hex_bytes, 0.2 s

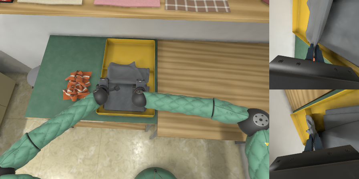R 30 906 401, 4 68 73, -3 73 -68, 7. L -181 905 412, 4 68 73, -4 74 -68, 7. Base. Camera 1046, -1 93 37, 100 1 0

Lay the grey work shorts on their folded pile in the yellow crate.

7F392D79481E80C7ECF3F80392A797800800800F5E800800800
